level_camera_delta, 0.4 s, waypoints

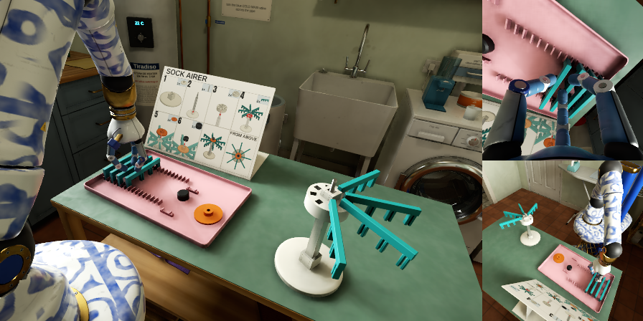R -278 442 650, 0 100 -1, -89 0 46, 23, tips 0 -20 147, 17 9 146, -17 10 147. Camera 514, 4 53 85, 100 -8 0

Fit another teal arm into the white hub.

R502523505500500500499t500502500i499500500m501499500
